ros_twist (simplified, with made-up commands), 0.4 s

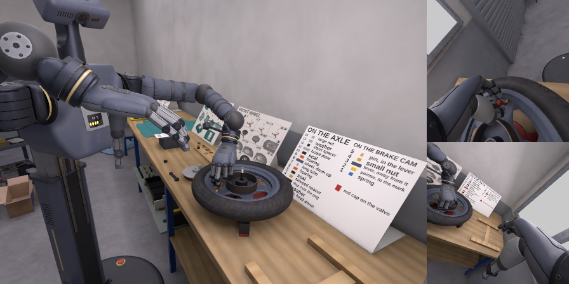R 470 -241 367, 21 15 -97, 79 55 26, 96, tips 15 -11 124, 21 103 125, 4 105 126, -13 105 122, -28 103 103. L 491 120 123, 0 1 -100, 5 100 1, 18, tips 15 -30 124, 24 -63 125, 6 -63 125, -10 -40 66, -21 -40 59. Base. Camera 694 -568 523, -29 89 -34, 95 32 2

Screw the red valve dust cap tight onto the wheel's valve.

right_twist: {linear: {x: 0.000, y: 0.000, z: 0.000}, angular: {x: 0.00, y: 0.00, z: 0.00}}
right_gripper: {position: 0.096}
right_thumb: {thumb_x: 0.000, thumb_y: 0.000, thumb_z: 0.000}
right_index: {index_x: 0.000, index_y: 0.000, index_z: 0.000}
right_middle: {middle_x: 0.000, middle_y: 0.000, middle_z: 0.000}
right_ring: {ring_x: 0.000, ring_y: 0.000, ring_z: 0.000}
right_little: {little_x: 0.000, little_y: 0.000, little_z: 0.000}
left_twist: {linear: {x: -0.002, y: 0.000, z: 0.001}, angular: {x: 0.00, y: 0.01, z: 1.33}}
left_gripper: {position: 0.018}
left_thumb: {thumb_x: 0.000, thumb_y: 0.000, thumb_z: 0.000}
left_index: {index_x: 0.000, index_y: 0.000, index_z: 0.000}
left_middle: {middle_x: 0.000, middle_y: 0.000, middle_z: 0.000}
left_ring: {ring_x: 0.000, ring_y: 0.000, ring_z: 0.000}
left_little: {little_x: 0.000, little_y: 0.000, little_z: 0.000}
cmd_vel: {linear: {x: 0.000, y: 0.000}, angular: {z: 0.000}}
